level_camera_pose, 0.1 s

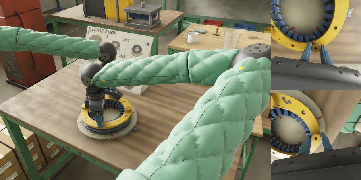R -157 600 682, 0 100 0, 5 0 -100, 31. L -131 600 872, 1 100 0, -72 1 70, 27. Base. Camera 677, -2 56 83, 100 3 0
R461650420500600500505500400031 L467650468501600500428501570027 B500500500

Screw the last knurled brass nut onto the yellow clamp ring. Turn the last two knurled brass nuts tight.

R461650421500600500549500413038 L466650469500600500405500530038
